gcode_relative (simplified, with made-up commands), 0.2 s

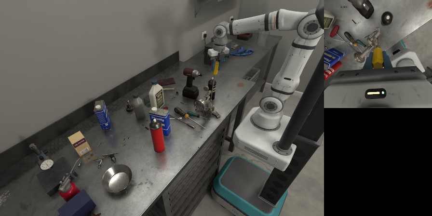R 399 38 314, 5 1 -100, -54 -84 -3, 25. Base. Camera -59 950 853, 56 -53 -64, -74 -67 -10

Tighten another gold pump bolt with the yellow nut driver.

G91 G1 X-0.1 Y-0.2 Z4.9 A0.0 B0.0 C0.0 S15.1
